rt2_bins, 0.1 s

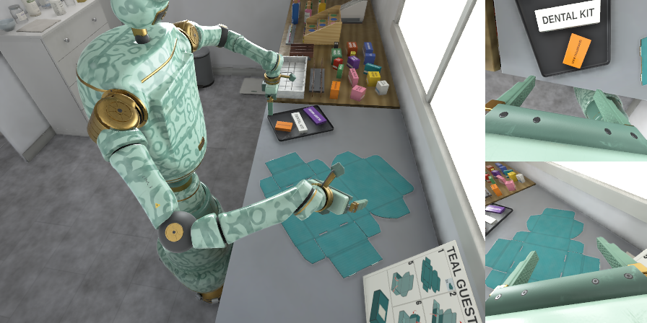R 629 -183 250, 53 62 -57, 82 -55 16, 110. L 348 391 122, 0 0 -100, 0 -100 0, 110. Base. Camera 510 -737 927, -20 67 -72, 98 21 -7

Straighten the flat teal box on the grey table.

0 130 128 121 121 144 123 0 128 128 128 128 128 128 0 128 128 128
